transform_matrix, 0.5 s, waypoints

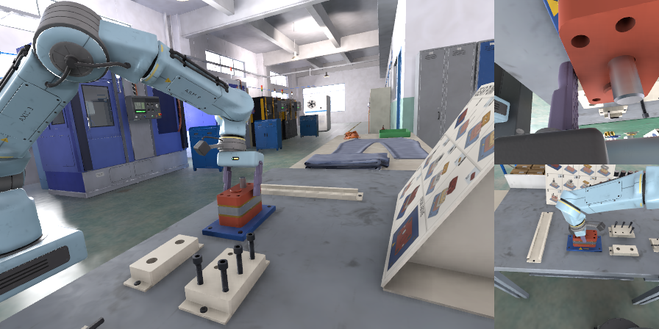R 327 -469 76, -29 0 -96, 0 -100 0, 66. Camera -171 -785 237, 87 46 -18, 45 -89 -8
matrix: 0.957 0.002 -0.291 0.327 0.001 -1.000 -0.002 -0.469 -0.291 0.001 -0.957 0.076; gripper: 0.066

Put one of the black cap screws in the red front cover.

matrix: 0.957 0.002 -0.291 0.330 0.002 -1.000 -0.002 -0.469 -0.291 0.001 -0.957 0.091
